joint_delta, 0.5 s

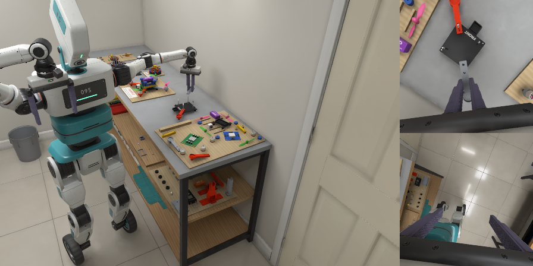R joints 155 42 -113 106 -39 102 -121, 318 -194 403, 0 0 -100, 0 -100 0, 128. L joints 102 128 -89 61 -102 96 -126, -24 783 102, 0 0 -100, -85 -53 0, 17. Torso joints 395. Base. Camera 1452 -514 1020, -61 58 -54, 67 74 3

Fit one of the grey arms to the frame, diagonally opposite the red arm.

R500500500499500501500500 L557507421490486450495483 B500500500
